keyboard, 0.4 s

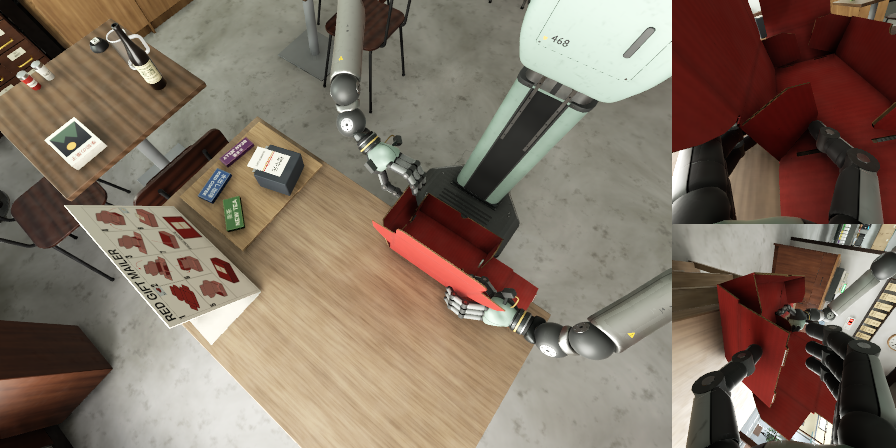R 149 750 387, 64 41 -65, 50 -86 -6, 50, tips 0 -35 145, 23 33 147, 0 33 147, -23 33 147. L 282 868 149, -74 33 59, 67 30 68, 59, tips 0 39 145, 23 -38 147, 0 -38 146, -23 -38 146. Base. Camera 894, -6 93 36, 100 6 0

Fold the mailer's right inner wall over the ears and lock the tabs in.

R> d25 f2 s42 k1 q1 l4 x1 L> z10 thumb 0 1 -1
